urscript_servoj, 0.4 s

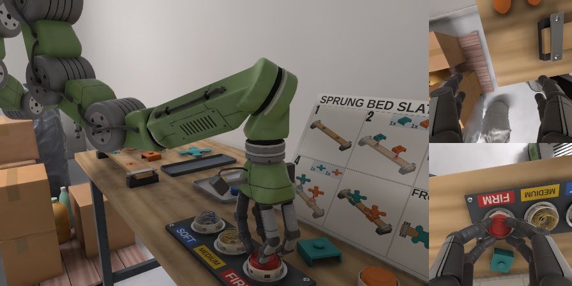R joints 75 7 41 61 125 141 -20, 200 -655 53, 0 0 -100, 34 94 0, 19, tips 19 -20 146, 18 15 146, -18 17 146, -18 -16 146. L joints 31 -27 68 76 111 159 141, 379 378 88, 0 0 -100, -47 -89 0, 126, tips 18 74 147, 18 -74 147, -18 -74 147, -18 74 147. Torso joints 703. Base. Camera -193 -935 347, 69 68 -24, 69 -72 -3
servoj([1.3151, 0.1264, 0.7211, 1.0633, 2.1903, 2.4560, -0.3456]) # right
rq_move(216) # right
set_thumb([0.019, -0.020, 0.146]) # right
set_index([0.018, 0.015, 0.146]) # right
set_middle([-0.018, 0.017, 0.146]) # right
set_ring([-0.018, -0.016, 0.146]) # right
servoj([0.5489, -0.4719, 1.1842, 1.3212, 1.9302, 2.7726, 2.4669]) # left
rq_move(0) # left
set_thumb([0.018, 0.074, 0.147]) # left
set_index([0.018, -0.074, 0.147]) # left
set_middle([-0.018, -0.074, 0.147]) # left
set_ring([-0.018, 0.074, 0.147]) # left
set_torso([0.703])
set_base([0.000, 0.000, 0.0000])

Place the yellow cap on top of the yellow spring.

servoj([1.2225, -0.0354, 0.9410, 1.0993, 2.0210, 2.6718, -0.4254]) # right
rq_move(137) # right
set_thumb([0.019, -0.037, 0.147]) # right
set_index([0.018, 0.037, 0.147]) # right
set_middle([-0.018, 0.037, 0.147]) # right
set_ring([-0.018, -0.037, 0.147]) # right
servoj([0.5479, -0.4708, 1.1822, 1.3214, 1.9306, 2.7716, 2.4682]) # left
set_base([0.000, 0.000, 0.0001])
